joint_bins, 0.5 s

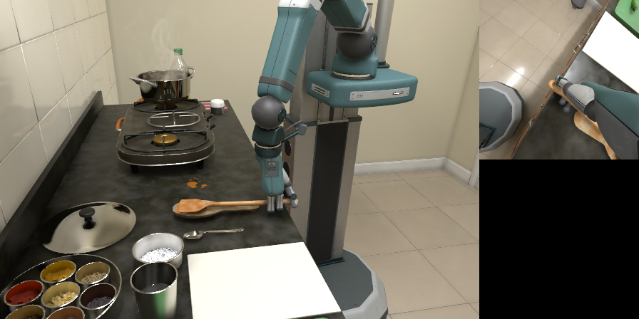R joints 55 50 104 29 -38, 299 -354 856, -60 20 -78, 75 -20 -63, 0, tips 64 96 79, 23 80 105, 5 76 110. Torso joints 716. Base. Camera 1101 -689 1343, -87 27 -41, 29 96 0

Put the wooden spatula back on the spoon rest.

128 122 131 131 128 0 129 127 129 127 127 128 128 132 128 128 128 128 128
